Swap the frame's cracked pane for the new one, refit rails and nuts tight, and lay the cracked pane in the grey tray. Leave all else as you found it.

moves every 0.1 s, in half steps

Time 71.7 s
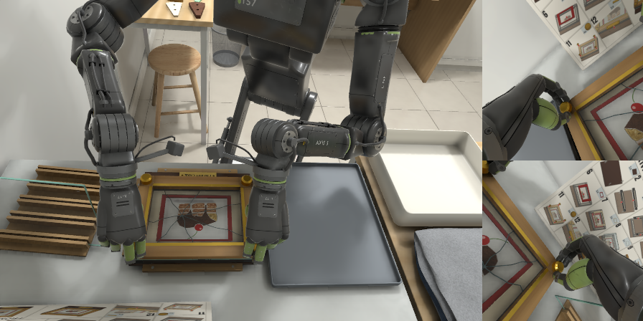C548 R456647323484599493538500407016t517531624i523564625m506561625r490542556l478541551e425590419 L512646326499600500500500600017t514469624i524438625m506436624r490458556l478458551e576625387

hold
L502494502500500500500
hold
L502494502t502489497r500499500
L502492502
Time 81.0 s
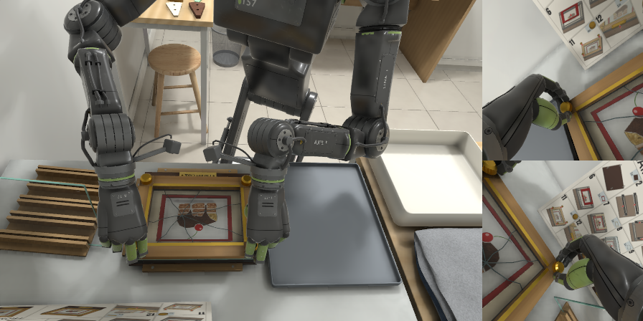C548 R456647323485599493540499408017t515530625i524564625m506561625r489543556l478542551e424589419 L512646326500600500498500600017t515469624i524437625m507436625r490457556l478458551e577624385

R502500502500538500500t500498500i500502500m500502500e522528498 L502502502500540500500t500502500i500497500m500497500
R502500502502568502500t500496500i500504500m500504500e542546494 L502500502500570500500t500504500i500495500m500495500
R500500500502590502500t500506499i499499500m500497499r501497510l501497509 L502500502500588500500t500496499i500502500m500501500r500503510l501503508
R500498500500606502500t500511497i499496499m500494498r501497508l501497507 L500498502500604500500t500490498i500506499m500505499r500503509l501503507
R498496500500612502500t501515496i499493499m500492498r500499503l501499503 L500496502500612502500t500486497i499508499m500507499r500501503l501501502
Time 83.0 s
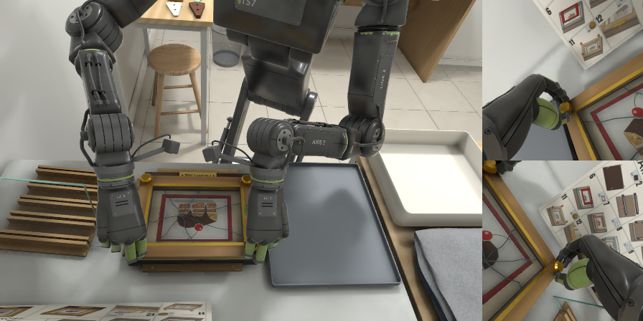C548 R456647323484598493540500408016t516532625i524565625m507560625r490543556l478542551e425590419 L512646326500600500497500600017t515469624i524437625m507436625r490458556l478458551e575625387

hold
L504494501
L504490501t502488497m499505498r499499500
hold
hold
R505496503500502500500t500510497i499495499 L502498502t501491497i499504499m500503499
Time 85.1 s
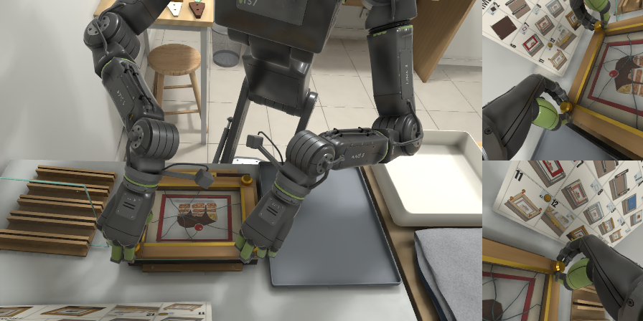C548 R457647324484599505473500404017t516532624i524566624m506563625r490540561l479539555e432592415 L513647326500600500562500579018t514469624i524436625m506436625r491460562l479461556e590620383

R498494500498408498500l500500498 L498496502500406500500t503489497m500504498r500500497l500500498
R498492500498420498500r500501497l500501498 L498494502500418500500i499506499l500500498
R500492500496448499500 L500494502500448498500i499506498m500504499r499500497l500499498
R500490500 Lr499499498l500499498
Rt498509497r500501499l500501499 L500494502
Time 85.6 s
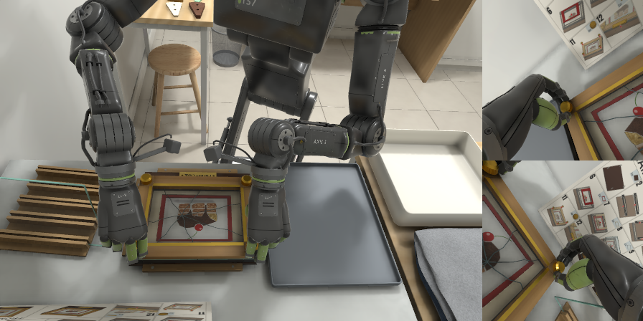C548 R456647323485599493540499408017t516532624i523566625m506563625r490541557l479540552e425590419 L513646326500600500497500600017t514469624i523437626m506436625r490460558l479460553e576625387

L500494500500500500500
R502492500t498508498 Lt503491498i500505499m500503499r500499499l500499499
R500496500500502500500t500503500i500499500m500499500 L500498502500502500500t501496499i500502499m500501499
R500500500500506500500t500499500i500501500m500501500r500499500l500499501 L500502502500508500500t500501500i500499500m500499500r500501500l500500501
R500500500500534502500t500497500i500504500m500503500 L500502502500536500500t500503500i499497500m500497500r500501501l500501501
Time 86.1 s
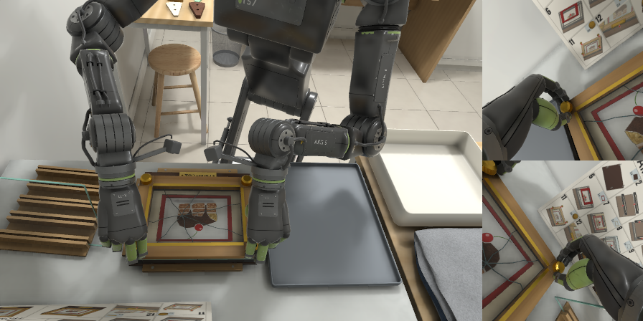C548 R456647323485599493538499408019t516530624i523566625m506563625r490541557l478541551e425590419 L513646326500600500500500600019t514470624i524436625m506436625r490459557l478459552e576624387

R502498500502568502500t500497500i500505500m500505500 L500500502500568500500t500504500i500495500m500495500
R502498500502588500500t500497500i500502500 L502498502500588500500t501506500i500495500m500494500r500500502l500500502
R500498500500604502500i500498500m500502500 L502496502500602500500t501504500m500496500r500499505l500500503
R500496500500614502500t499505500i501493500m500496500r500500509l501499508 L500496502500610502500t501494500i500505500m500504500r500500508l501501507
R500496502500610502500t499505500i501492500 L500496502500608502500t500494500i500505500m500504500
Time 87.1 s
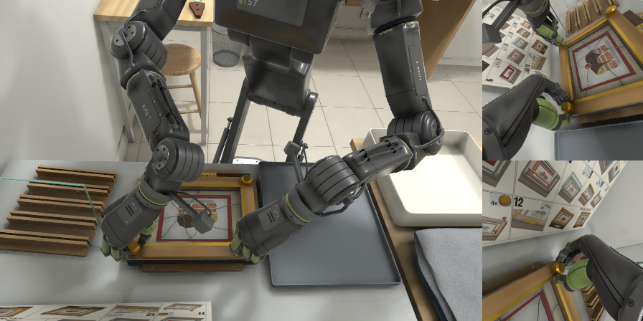C548 R457647323489599512428500431019t515530624i524564625m506563625r490540565l479539559e448591406 L513646325500600500593500537019t515471625i524437626m506437625r490460566l479461560e596611376

R497500505500396500500t500509498m500497499r500500497l501500497 L499502506500398500500t501488497i499504499m500502499r500500497l500500497
R497500505498388500500i500497499r500500497 L498502502500388500500t502488497i499506498m500505498l501500497
R499498504498392500500t498510498i500495499m500497499l501501498 L500498500500392500500r500500497
R498496502498406500500r500500497l500500498 L500496500500406500500r500500497l501499498
R498494502498416498500t498510497m500496498l500500498 L500494500502416498500l500500498
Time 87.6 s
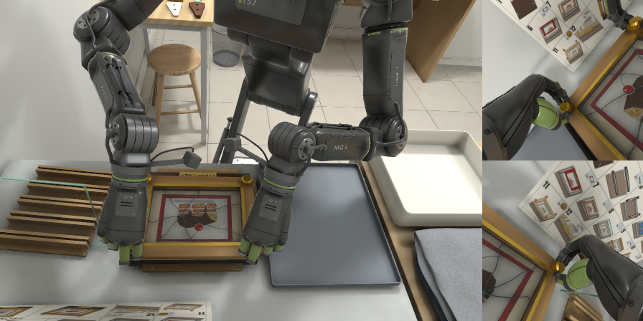C548 R457647323483598499507500400018t516531624i524564625m506563625r490540561l479540555e428591417 L513647326499600500531501595017t514469624i524437625m507436625r490460563l479461557e584622385

R498492502498442498500r500501497l500500498 L502492502502442498500t503489497r500500497l500500498
R498492500498474498500l500501498 L502492502500476498500l500500498
Lr500499497l500499498
Rr500501498l500501499
Rt498509498i499496499m500496499r500501499 Lt501490497l500500498
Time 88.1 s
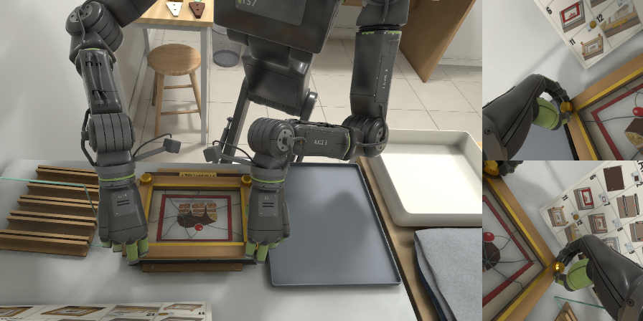C548 R456647323485599493540500409018t515531624i524564625m507563625r490541557l478541552e425590419 L513646326500600500497500600017t515469624i525436625m507437624r490459558l479460553e576624386

R500496500498502500500t499504499i500498499m500498499 L500498502t500496499i499503500m500501500l500500499
R500500500498504500500t500499500i500501500m500501500r500499501l500499501 L500502502500504500500t500501500i500499500m500499500r500501501l500500501
R500502500500528500500t500498500i500503500m500503500 L500502502500530500500t500502500i500497500m500497500
R500500500502562502500t500496500i500505500m500505500 L500500502500564500500t500504500i500495500m500495500
R502498500502584502500t500496500i500504500 L502498502500584500500t500506500i500495500m500494500r500500502l501501502
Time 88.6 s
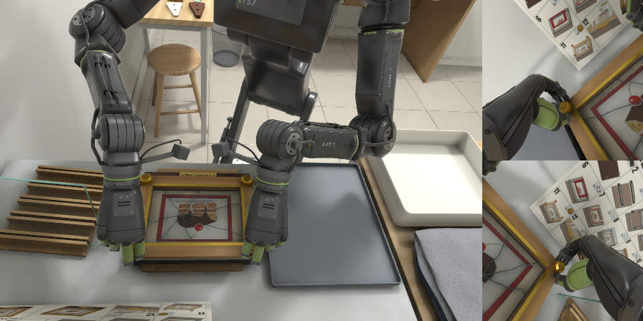C548 R456647323483599497518500402024t515528624i524567625m507566625r490541558l478540553e427591418 L512647326500600500521500598023t515471624i524433626m507433625r490460559l478460553e582623385

R500496500500600500500r500500501 L502496502500600500500r500500503l501501504
R500496500500612500500t500506500i500496500m500496500r500500509l501499507 L500496502500610502500t500494500i499506500m500503501r500500507l500501506
R500496500500612502500t500506500 L500496502500610502500t500494500i499506500m500509501
R500498502502604502500t500505500i499495500m500496500 L500496500500604502500t500494500i499506500m500504501
R499496504500570502500t500499499i499495500m500496500e571472457 L500494500500570502500t500497500i500504500m500502500
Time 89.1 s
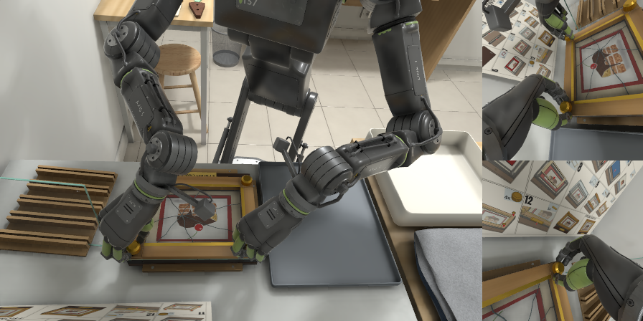C548 R456647323489599512428501431021t514529625i524565625m507564625r490541566l479539559e449593406 L513647325501600500593499537020t515470625i524436626m507435626r490460566l478461560e597611375

R499496504500526502500t501504499i499500500m499500500r499500500 L498496502500526502500t500496499i500503499m500501499r500500499
R497498505500472500500t501508498i500498499m499499499r500500498l500500498 L497498505500472500500t500491497i499505498m499504498r500500497l501500498e488528523
R499500504500424500500t501513497i500497499m500497499r500500497e423510535 L497500505500424500500t500493497i499504498m499503498
R499500506500396500500t501512497i500496499m500497499r500500497l501500497 L499500504500396500500t500495498i499502499m500502499r500500497l501500497e470552547
R499500504500386500500i499495499m500497499r500500497 L498500502500386500500t502494498i500503499r500500497
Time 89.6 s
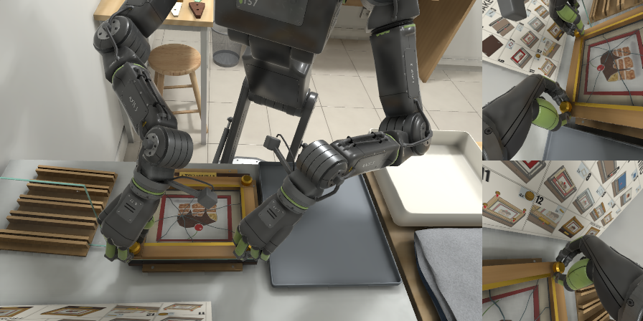C548 R457647323485599507457500410017t516531624i524564625m506562625r490541564l479539557e438592411 L513647326500600500574500567018t514469624i524437625m506435625r490460563l479461557e593617381

R499500504498390498500i499494498r500500497l501501497 L500498500500390500500t502493499m500504499r500500497l500500497
R499496504498404498500r500500497 L500496500500404500500t502492498i499504499r500500497
R498494502498414500500r500500497l500500498 L500492502500414500500t502491498i499504499m500505498r500500497l501499498
R498492500498438500500r500501497l500500498 L502492502500438498500t502489497i499505499l501499498
R500492500498472498500 L500492502498472498500r500499498l500499498
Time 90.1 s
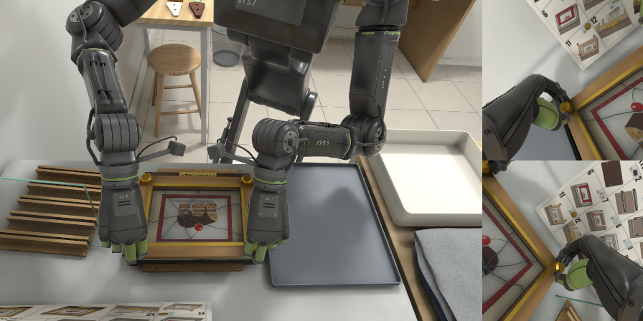C548 R456647323484598494538500407017t516531624i524564625m506562624r490541559l479540554e425589419 L513646326500600501500499600017t515469624i524437625m506436625r491460559l479460554e575625388

R500492500
Rt498510497r500501498l500501498 L502494502l500499498
Rl500501499 L502494502500500500500t501490497r499499499
R500496500500502500500t499505499i499497499m500499499r500500499 L502496502t501495499i499502499m500502499l500500499
R500500502500504500500t501500500i500501500m500501500r500499501l500499501 L500502502500502500500t500501500i500499500m500499500r500500501l500501501
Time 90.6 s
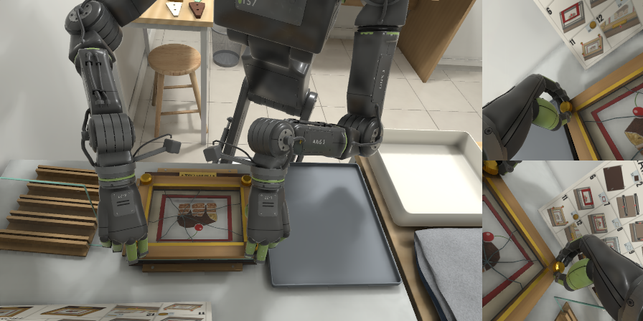C548 R456647323484599493540500408017t516531624i524564625m506562624r490542557l479541552e425589419 L513646326500600500497500600018t515469624i524437625m507436625r490459557l479459551e575625388

R500500502500526500500t500498500i500503500m500503500e512514498 L500502502500526500500t500502500i500498500m500498500r501501501
R500500500500558500500t500496500i500504500m500504500r500500501 L502500502500560500500t500504500i500496500m500496500
R502498500500580500500t500495500i500504500m500504500 L502498500500582500500t500504500i500496500m500495500
R502496500500598502500t500496500i500502500m500504500r500500502l501500502 L502496502500600500500m500497500
R502496500502612502500t499505500i500496500m500497501r500499508l501499507 L500496502500612500500t500495500i500505500m500504500r499500508l500501507
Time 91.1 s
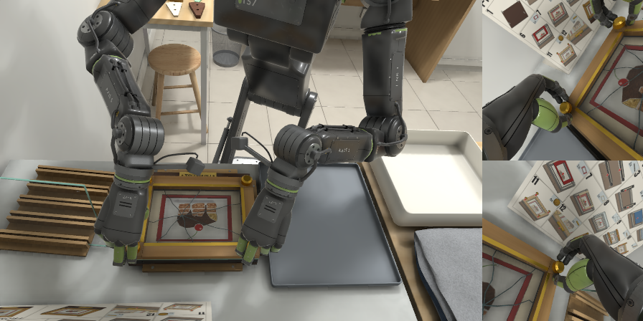C548 R456647323484599503484500401028t516526624i524570625m506568624r491541559l479540553e432594415 L512647326501600500553500585028t515474624i524432625m507430625r491460558l479460552e588621384

R500496500500614500500t499505500m500497501 L500496502500612502500t500495500i500505500m500504500
R500498502500608502500t499505500i500496500m500496500e605478441 L500496502500608502500i500505500m500504500
R500498502502574502500t500499500i500495500m500496500 L500496500500574502500t500501500i500501500m500504500
Rt501501500i499500500m500499500e533478479 Lm500504500
R497498505500472500500t502506498i499499499m500499499r499500499l500501499 L499500504500472500500t500497499i499504499m499500500
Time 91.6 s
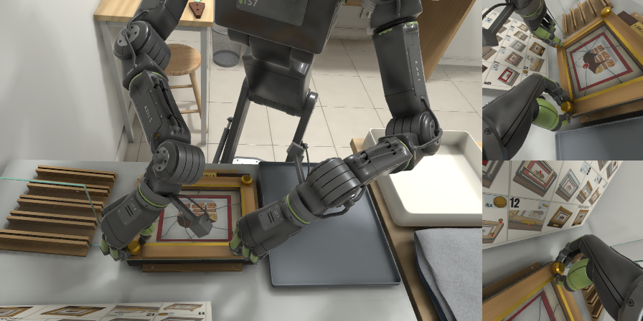C548 R456647323490599514421500439020t514528625i524564625m506563625r491540566l479539559e452590404 L513646325500600500596500526020t515471624i524436626m507437625r490460566l478461559e595611375

R497498505498424500500t501510497i499499499m500498498r500500497l500500497 L499500506500424500500t500491498i499506498m499501499r500500498l501500498
R499500506498396500500t501510498i500498500r500500497 L499500506500398500500r500500497e478544541
R499500506500386500500t500510497i500497499m500498499r500500497l501500497 L499500504500388500500t502492498i499506498m500503499r500500497l501499497
R499498504500390500500t500510498i500495499m500497500r500500497 L498498502500390500500t504492498i498507498r500500497
R500496502498404498500i499494498r500500497l501501498 L498496502500404500500t504491498m500504498r500500497l501500498
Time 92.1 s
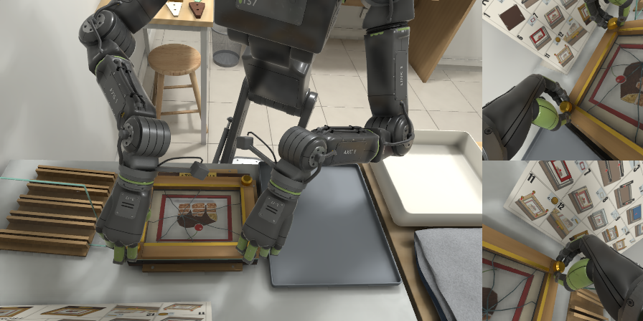C548 R456647323483598501497501400017t516532624i524565625m506562624r490540562l479539556e430592416 L513647326500600500540500592017t514469624i524437625m506437625r490460562l479460556e587622384

R500492502498414498500m500496499r500500497l500500498 L500492502500416500500r500500497l500500498
R500492502498438498500i499493498r500500497l500500498 L500492502500440500500m500503499r500500497l500500498
R500492500498474498500l500500498 L498492502500474498500m500502499l500500498
Li499507498r500499497l500499498
R502492502t499510497r499501498l500501499 L500494502
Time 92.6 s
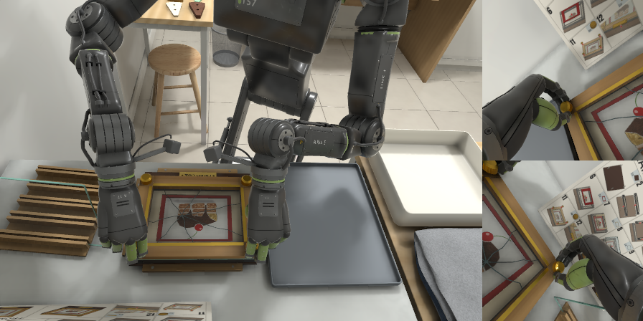C548 R456647323484599493540500408017t516531624i523564625m506561624r491540558l479540552e425590419 L513646326500600500497500600017t514469624i524437625m506437624r490460558l479460553e575625387

R502492502498500500500 L500494502500500500500
Lr500499499l500499499
Ri499495499r500501499l500501499
R500496502t500505499i500498500m500499500r500501500 L500496502t501496499i500503499m500501500
R500500502500502500500t500499500i500501500m500501500r500499500l500499500 L500502502500504500500t500501500i500499500m500499500r500501500l500501501
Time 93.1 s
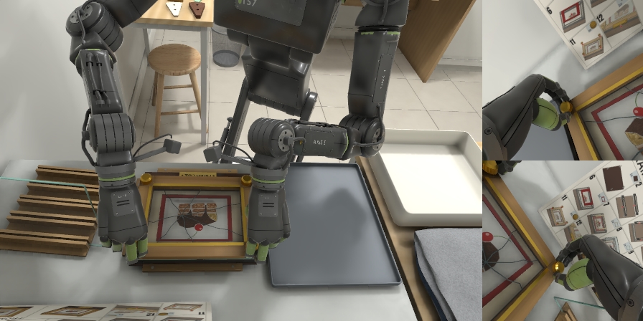C548 R456647323484598492540499408017t516530624i523564625m506561625r490541556l478541551e425590419 L513646326500600500497500600017t514469624i524437625m506437624r490458557l478458551e575625387

R500502502502526500500t500498500i500502500m500502500r500499500l500499501 L500502502500526500500t500502500i500497500m500498500
R500500502502560500500t500496500i500504500m500504500 L500500502500560500500t500504500i500496500m500495500
R502500502502582500500t500494500i500506500m500506500r500500502l501500502 L500498502500582500500t501506500i500495500m500494500r500501502l500500502
R502498500502598502500i500504500m500506500r500501505l501499504 L502496502500598500500t501504500m500495501r500499505l501501504
R500498500500610502500t499507500i500495500m500496501r500500509l501499507 L502496502500610500500t501495500i500505500m500503501r500500509l501501507
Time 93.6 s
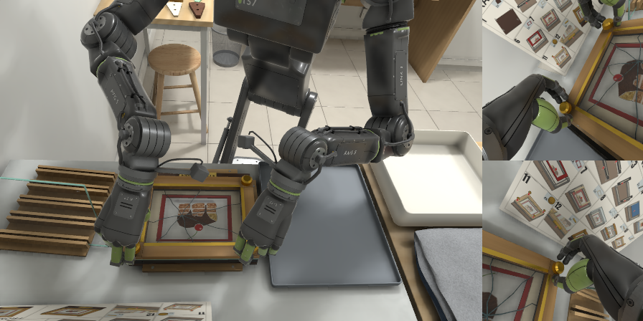C548 R456647323484599505473500404030t516524625i524570625m506568625r490541560l479539555e433593415 L513646326501600500562499579030t515475624i524431626m506431625r491459561l478460555e589621383

R498498502500614502500t499507500i500495500m500496501 L502496502500612502500t500494500i500506500m500504501
R499500504502610502500t499507500i500495500m500495500e607480442 L500496500500608502500i500506500m500505500
R501498504502574502500t501502499i500497500m500499499l500500501 L500496500500574502500t500496500i500504500m500505500
Rt502506498i500498499m500498499e531480480 L500498502500526502500t500497499i499502499m500502499r500500499
R497500505500474500500t502510497i499497499m500496498r500500497l500500498 L499500504500474500500t500492498i499504499m500502499r500500497l500500498
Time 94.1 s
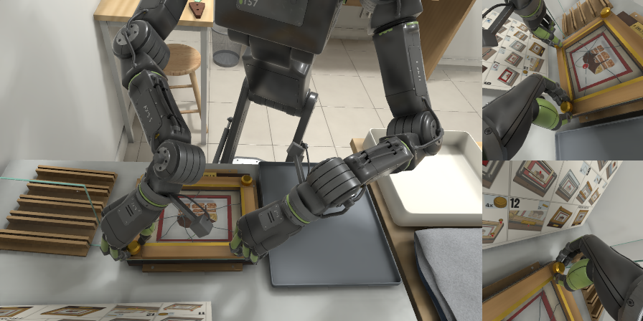C548 R457647323490599513422500437019t514530624i524564625m506563625r490540566l479539559e452590404 L513646325500600500596500529019t516470624i524437626m506436625r491460566l479461560e596611374

R497500505498428500500t501508498m500496499l501500497 L499500504500428500500t500489497i499506498m500503498
R497500505498400500500m500497499r500500497 L499500504500402500500m500504498r500500497l501500497
R499500504500388500500t499509498r500500497l501501497 L498502502500390500500t502490497i499507498m500506498r500500497
R499500504500390500500t499510497i500497499m500497499r500500497 L498500502500390500500l501499498
R499498504498402500500t498511497i500496499m500496499r500500497l500500498 L500498502500402500500r499500497l500500498
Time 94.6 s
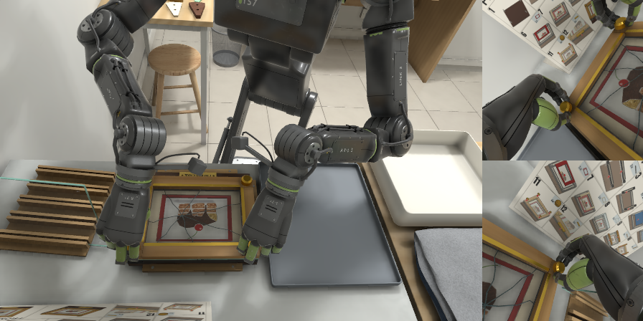C548 R457647323483598500503500400018t515531624i524564625m506562625r490540561l479540555e430592416 L513646326499600500534500594016t514469624i524438625m506437625r491460561l479460556e588621383

R499494504498412498500r500500497l500500498e459478520 L500494502500414500500l500500498
R498492502498434498500m500495498l500500498 L500494502500436498500t503490497r500500497l500500498
R498492500498468498500r500501498l500501498 L500494502500470498500
Lm500504498r500499498l500499498
hold
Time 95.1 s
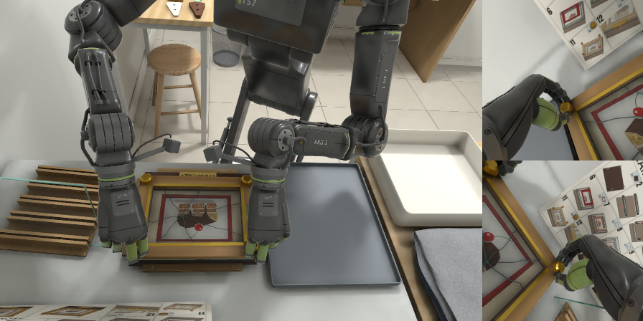C548 R456647323485599493540500409017t515531624i524564625m506562625r490541558l479541552e425589419 L513646326500600500497500600016t515469624i524438625m506437625r490460558l479460553e576624386

Rr500501499l500501499 L500494502500500500500
L500492502r500499499l500499499
L500490502
Rt498510497r499501499 L500490502
L500490502t503489498r499499499l500500499
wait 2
R500494500
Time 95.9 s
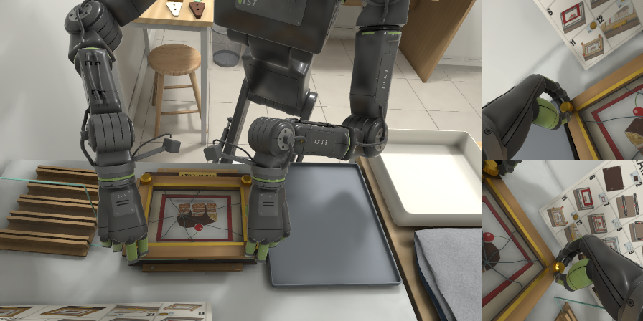C548 R456647323485599493540499409017t515531624i524564625m506562625r490542556l478542551e424589419 L513646326500600500497500600016t515469625i525438626m506437625r490458556l478458551e576624386

R500496500t499505499i500498499m500498499 L500496502t501495498i499503499m500502499
R500500502498502502500t500501500i500501500m500500501 L500504502500502500500t500500499i500501500m500501500
R500502502500524502500t500498500i500503500m500502500 L500506502500524500500t500502500i500498500m500498500
R500500500502556500500t500496500i500504500m500504500e525520491 L500504502500556500500t500504500i500495500m500495500
R500500500502580500500t500494500i500505500m500507499r500499502l500499501 L500500502500580500500t500506500i500492500m500492500r500501502l500500501
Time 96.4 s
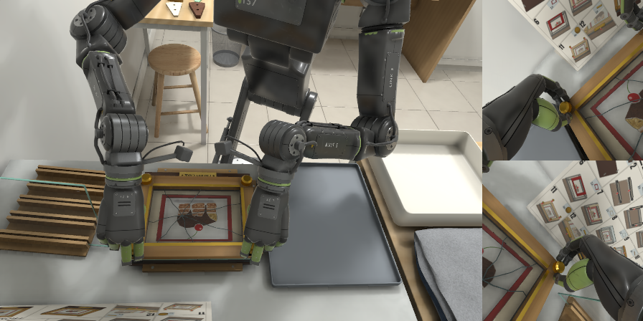C548 R456647323484599498513500401024t515527624i524568625m506565625r490542556l478542551e427591418 L512647326500600500525500597024t515473624i525434626m506434625r490458556l478458551e582623385

R502498500500596502500i500503500r501497503l500499504 L502498502500596500500r500502506l501503503
R502496500500610502500t500505500i499497500m500496500r500498509l501498508 L502496502500610500500t500495500i499505500m501503501r500502510l501503509
R500496500500612500500m500496500 L502496502500610500500t500494500i499506499m501508500
R500498502500606502500i500496500m500496500e603482443 L502496502500606502500t500494500i499507500m500505500
R499498504502578502500t501500500i500496500m500496500e580468452 L500496502500578502500t500499500i500502500m500502500
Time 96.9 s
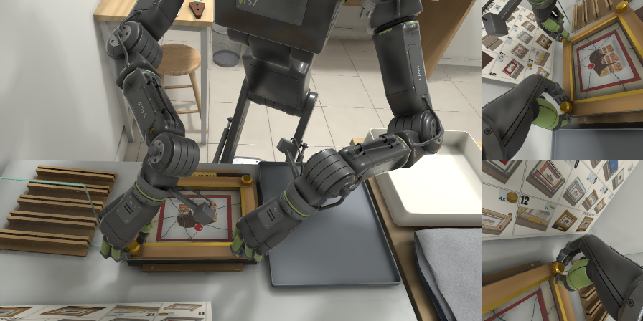C548 R456647323489599512426500433021t514529625i524565625m506565625r490540565l479539559e447593407 L513646325500600500594500534020t515471625i524436626m506436625r490460566l478461560e597611375

R499496504500536502500i500496500 L498496500500534502500t500496499i500502500m500501500r500500499l501499499
R497498505500484500500t501502499i500501500m500501500 L499500504500484500500t501492497i499505498m500503498r500500497l501499498
R499498504500434500500t501508498i500500499m500500499l500500499e432506530 L499500506500436500500t501489497i499506498m500504498l501500497e497530527
R499500504500406500500t501510498i500498499m500499499r500500497l500500497 L499500504502406500500r500500497l501500497
R499500504500390500500t501510498m500497499l501500497 L499500504502392500500i499506498m500504499r500500497
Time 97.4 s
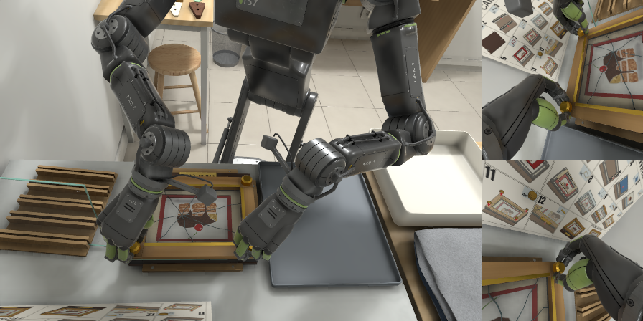C548 R456647323485599508452500413018t515530624i524564625m506563624r490540565l478539558e439592410 L513646325500600500578500563017t513469624i524437625m507437624r490460563l479461557e596615379

R499498504498388498500i499496499r500500497 L498500502500388500500t503491498r500500497l500500498
R501496504498400498500t500510497m500497499r500500497l501501498 L498498502500398500500i499507498r500500497l500500498
R500494502498412498500t500510497i499495499l501500498 L500494502500412498500l500500498
R500492502498428498500i499494499r500500497l500500498 L500494502500430498500r500499497l500499498
R500492500498464498500r500501497l500500498 L501494504500462498500
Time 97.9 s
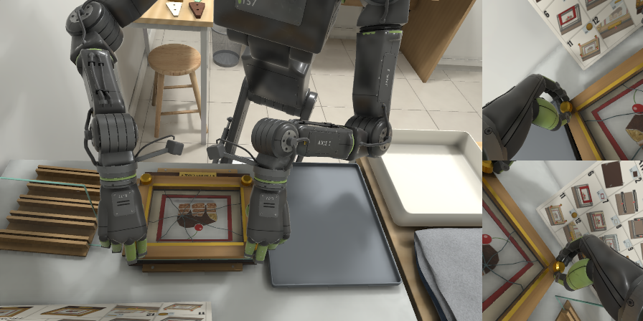C548 R456647323485599493539500408017t515532624i524565625m506562624r490540560l479540554e425590419 L513646326499600500499500600017t514469624i524437625m507438624r490460558l478460553e578624385

R502492500498490500500l500500498 L501496504
Lt503491498i499505499m499502500r500499498l500499498
Rr500501498l500501498 Lt502493499m500501500
Lr500498499l500499499
Lt501494498
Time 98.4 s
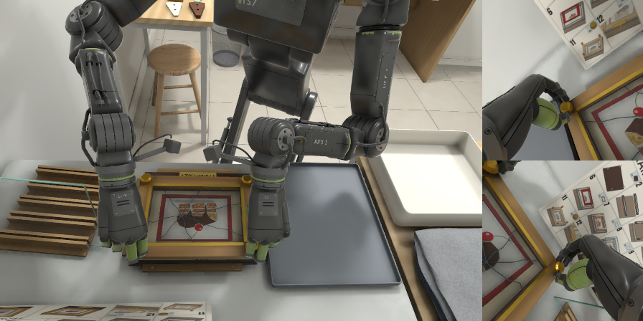C548 R456647323484598492540499408017t516531624i523564625m506562624r490541557l478541551e425590419 L513646326500600500497500600017t515469624i524436626m507437625r490458556l478459551e576624385

Rt499510497r500501499l500501499 L500496502
L500492502
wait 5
L502498502
hold
hold
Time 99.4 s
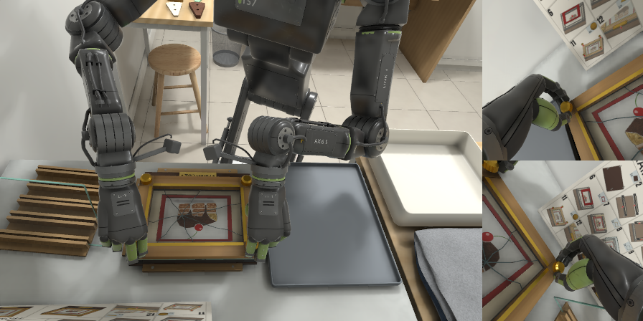C548 R456647323484598492540499408017t515531624i523564625m506562624r490542556l478542551e425590419 L513645326500600500497500600017t515469624i524436626m507437625r490457556l478458551e576624385

R502498502500502500500t499509498i500496499r500501500
R502500502500508500500t499504499i500498499m500499499
R500500502502538500500t500499500i500501500m500501500r500499500
R500500502502570500500t500497500i500503500m500503500r500499500
R500498500502590502500t501495500i500505500m500505500
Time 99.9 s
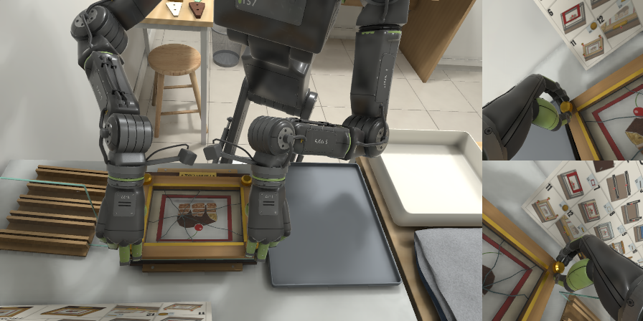C548 R456647323484599499505500400022t515528624i524566625m506564624r490542556l478542551e427591418 L513645326500600500497500600017t515469624i524436626m507437625r490457556l478458551e576624385

R500498500502604502500t501495500m500506500r500500503l500499503
R500498502500614502500t500505500i500496500m500497501r500499510l501497509
R500500502500616502500t500506500i500496500m500497501
R501498504502600502500i500496500m500496501e603476445
R501498506500554502500t501502500i500501500m499500500
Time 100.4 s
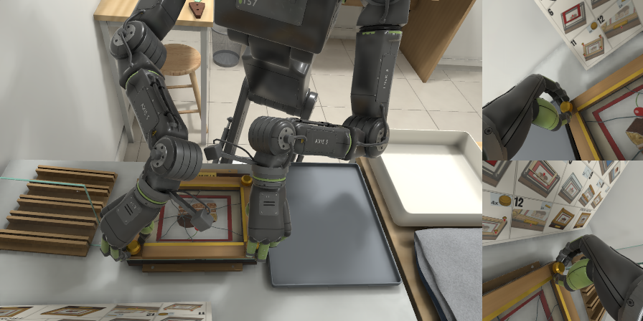C548 R457646323490599513421500438020t514529625i524565625m506564626r490541566l479539559e450591405 L513645326500600500497500600017t515469624i524436626m507437625r490457556l478458551e576624385

R497498505500502502500t502506499i500499500m500498499l500501500e499490496
R497502505500446502500t501509497i499496499m500496498r500500497l500500498e441502524
R497502505500408500500i499496499l501500497
R497502507500390500500t499510497r500500497l501501497
R497502507500386500500m500497499r500500497l501501497
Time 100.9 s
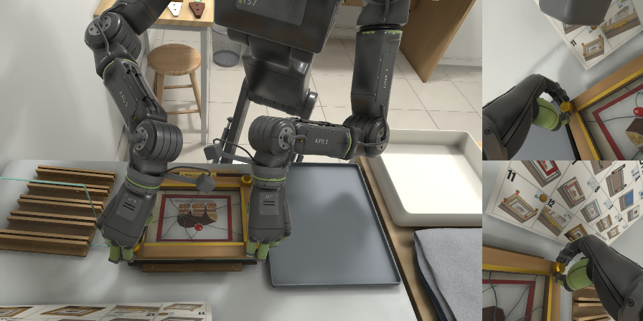C548 R457647323483599504477500403018t516530624i523563625m506563625r490541563l479540556e436592412 L513645326500600500497500600017t515469624i524437626m507437625r490457556l478458551e576623385

R497498505500396500500t499511497i500497499m500496499
R499496504498410498500r499500497l500500498
R498494502498426498500r499500497l500500498
R498492500498456498500
R498494500r500501497l500501498
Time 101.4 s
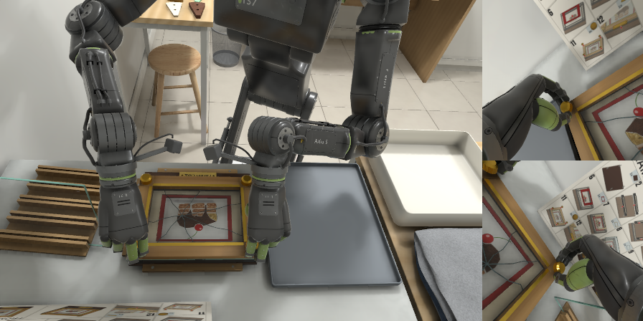C548 R457647323484599493539500408018t515531624i524563625m507563625r490540559l479540553e425589419 L513645326500600500497500600017t515469624i524437626m507437625r490457556l478458551e576623385

hold
hold
R498494502t499508498r500501499l500501499 L500496502
R500490502t499507498i499498499m499496498 L500494502
R500488502t499508498r500502499 L500492502
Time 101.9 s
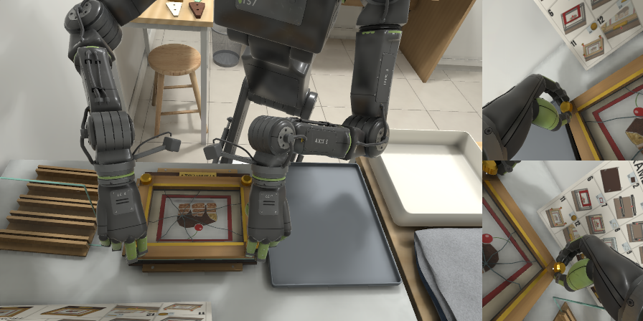C548 R456646323485599492540499408018t514531624i524563625m506564625r490542556l478541551e424589419 L513645326500600500497500600017t515469624i524437626m507437625r490457556l478458551e576623385

R501490504t500506499i500499500 L502492502500502500500
R498490511500502502500i500498500 L510492500500514500500
R496492519500506502500 L518492497500530500500
R494494532500512500500 L529494490500548502500
R494494542500518500500 L538494486498564502500
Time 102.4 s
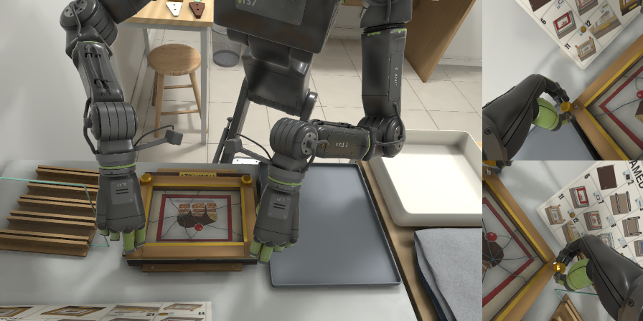C548 R455644328484598494534499406018t514530624i524563625m506564625r490543556l478542551e421589422 L517644324500600500525500597017t515469624i524437626m507437625r490457556l478458551e585622384

R490494545500520500500 L544496487498572500500t502493499i499507498m499503499
R488498545500520500500t500508497i500497499 L544498487500572500500t502492498m499503498
R478506545502518500500t500509497m500495498 L542504486500572500500t502491498i498508497
R466514543502518500500 L542510484500574500500
R451524542500520500500t500507498e475506538 L542518484500572502500t502489498
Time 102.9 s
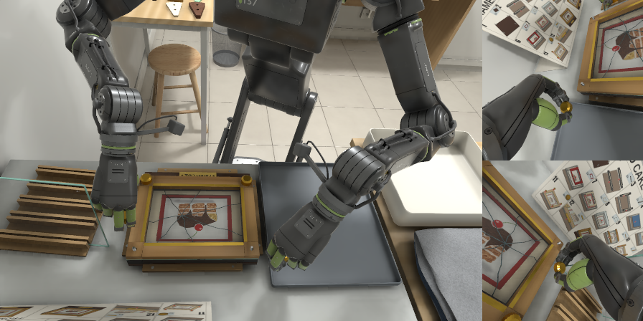C548 R449646340483599497516500401017t514531624i524563625m506564625r490543556l478542551e415591431 L529645320501600500581499558017t515470624i523437625m506439624r490457556l478458551e606611380

R447532541500518500500t500506499i499499500m500496499 L540526484500568502500i499508498
R454534534500514500500 L532528488498556502500
R468530523500510500500 L521524494498538500500
R482526512i500498499 L510524500500520500500
R495522505 L502522502
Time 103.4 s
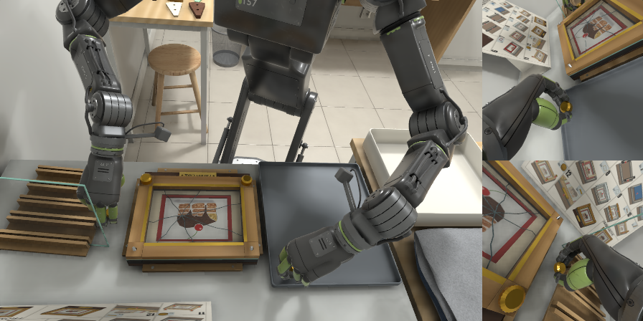C548 R440654346483599498506499400018t514531624i523563625m506564625r490543556l478542551e411594439 L535652317499600500597501525017t515469625i524437626m506438624r490457556l478458551e608607378

R500520502 L500520502t501490497i499509497m501503500r500499499
R500518502 L500518502
R500512502 L500514502
R500506502 L498508502
R500504502
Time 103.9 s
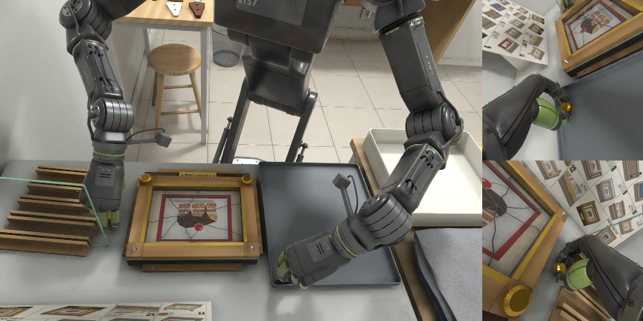C548 R440658346483599498506499400018t514531624i524563624m506564625r490543556l478542551e412596439 L535657317499600500597501524017t515470624i524437625m507438625r490457556l478458551e607609378

Rt500507498
Rt500509498i499498500m500495498 L500504502
Rt500510497i499497500m500494498
Rt500507498i500498500m500496498 Lt501492498i499506498m500502499
R501502504t500502500i501500500m500499500 L500500502t500497500i500502500m500501500
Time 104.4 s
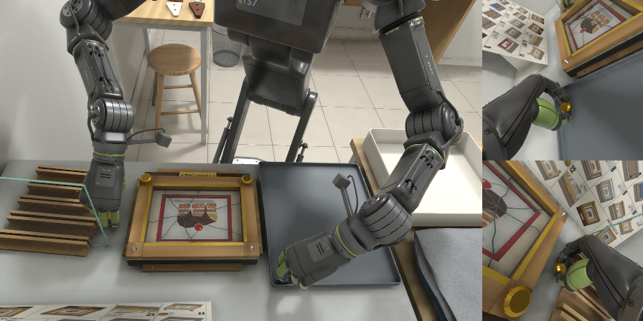C548 R440658346483599498506499400017t513530624i523562624m506564625r490543556l478542551e412596439 L535657317500600500597500524017t515470624i524437625m507438625r490457556l478458551e607609378

R501498504t500499500i500501500m500501500 L500496502t500501500i500499500m500499500
Rt500497500i500503500m500503500 Lt500504500i500497500m500497500
Rt501496500i500505500m500505500 L501496504t500505500i500495500m500494500r500500501
Rt501491500i500512501m500508500r500500503l500499501 Lt500511500i499490500m500490500r500501502l500500503
Rt501493500i500514501r500498506l501498505 Lt500508500i499493500r500502506l500501504
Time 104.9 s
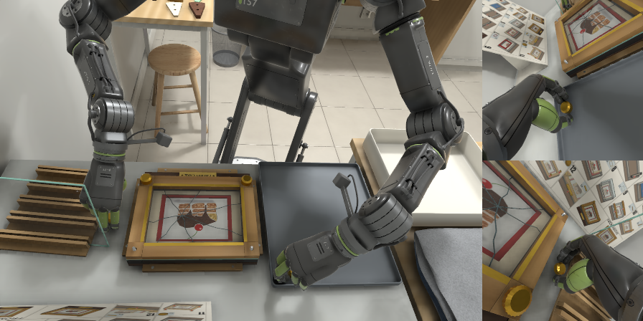C548 R440658346483599498506499400033t514523624i523570625m506571625r490543558l478541552e412596439 L535656317500600500597500524034t515478625i524429626m507430625r490457557l478459553e607609378

Rt501496500i500513501r500499504l500499504 Lt500504500r500501503l501502506
Rt501499500i501509500r500498505l500499503 Lr500502506
Rr500499504l500500502 Ll500500502
R498496502t501499500i501504500m500501500r500498503 L498494500t500501500i500499500m500499500r500501504l500500502
R500478502r500500502l501500502 L498476502
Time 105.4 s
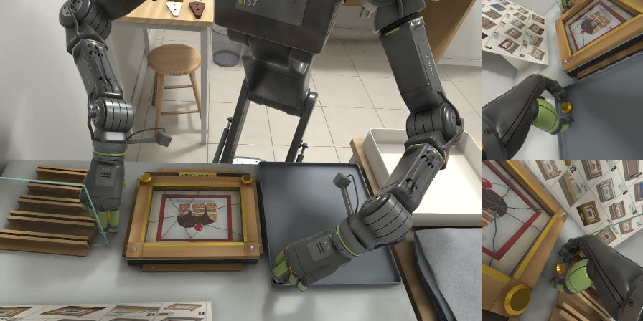C548 R440658346483599499506500400042t515520624i524581625m506574625r490540564l478540557e412596439 L535656317500600500597500524039t515480625i523426625m507426625r490460565l478460558e607608378

R500456502t500499500i500499501r500500502 L500458502r500500502
R500442502i500494500l500500502 L502446502
R500442502500502500500i499493500 L499446504500502500500
R504458507500504498500 L493460516500508500500
R507478513500506498500i500498500 L487478529500516500500
